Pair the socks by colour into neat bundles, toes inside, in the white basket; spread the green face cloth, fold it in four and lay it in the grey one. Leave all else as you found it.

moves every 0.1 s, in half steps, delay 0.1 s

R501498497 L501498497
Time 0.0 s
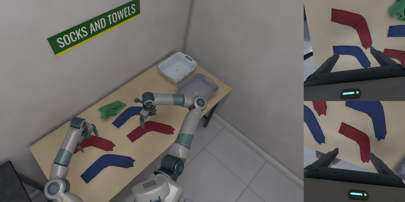C555 R500817431500600500553500585128e582772435 L403817385500600500553500585128e390766303

B501498496
B504494486
B507489473
B510483459
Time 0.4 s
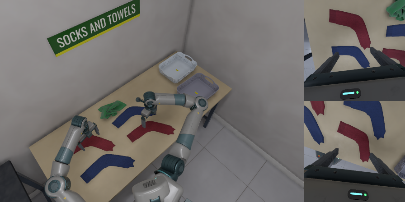C555 R504817433500600500556500583128e585772435 L405817390500600500556500583128e391766306

B513478447
B515474438
B516471431
B517468427
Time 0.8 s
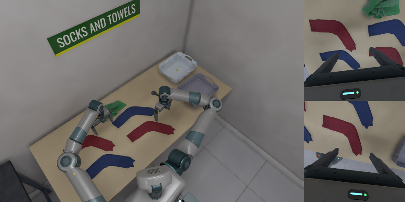C555 R531817445500600500569500573128e608772434 L426817419500600500568500573128e397766335

B517468425
B517469425
B516470429
B515473436
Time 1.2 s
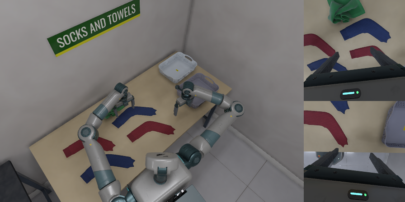C555 R574817455500600500584500554128e650772423 L466817455500600500584500554128e420766385

B513477445
B511482455
B508487468
B504493482
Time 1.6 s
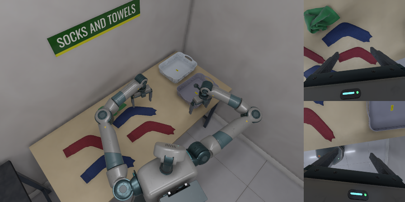C555 R597817455500600500591500542128e666772415 L490817470500600500591501542128e433766404

hold
hold
hold
hold
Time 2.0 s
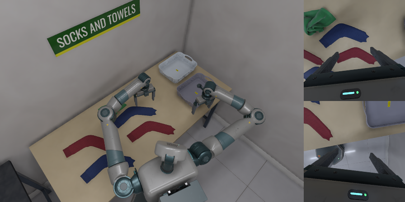C555 R599817454500600500591500541128e670772413 L493817471500600500591500541128e437766409

hold
hold
hold
hold
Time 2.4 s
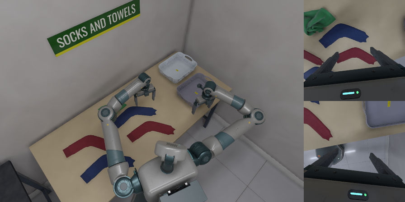C555 R600817455500600500591500541128e670772413 L493817471500600500591500541128e437766409

R475502481500502500495 L479504471500498500495
R448510463500506500487 L458510443500496500487
R415516442500508500500 L430518410501492497500
R392520427501510502492 L410522384501490497492
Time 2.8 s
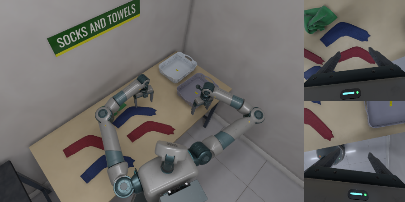C555 R594819451500600500592500538115e668769415 L489818465500600500591500542115e428767406

R378522418501512502500 L401524369501488497500
R374526418499514503492e431440568 L397526361499488498492
R370526429499514503500e412432580 L399526361498488496500
R367528444498514505493e390428584 L399528361498488496493
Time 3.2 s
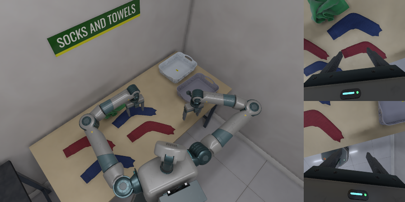C555 R575823439500600501595500532099e658758424 L473823445501600502588498548099e406772393

R358526457498512505500e371418587 L397528361498486496500
R351526461498512505492e349418587 L394526361499486498492
R343526455499512503500e330422590 L396526360497488499500
R341526446499514503492e315428582 L396526360496488497492
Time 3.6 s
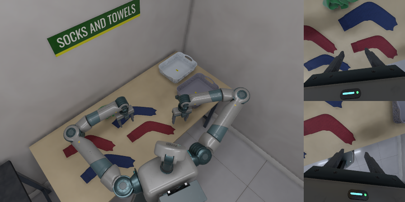C555 R555827434499600500597501526084e643747435 L459826427502600502584497554084e391775380

R343526431500514504500e301436568 L399526361496488497500
R348526420500514504493e296444553 L398526363498488496493
R354526405500512504500e293450537 L401526364499488498500
R362526395500512504492e290458523 L401526364499488498492
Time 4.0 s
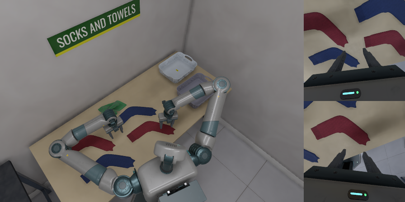C555 R528831422498600501598502518069e604734448 L440831403504600502580496559069e371780351

R374526387498512505500e294464505 L401526364499488498500
R385526381498512505492e301470490 L400526362499488498492
R399526378498514505500e309478477 L400526362499488498500
R410526378499514503492e316484467 L401526364499488498492
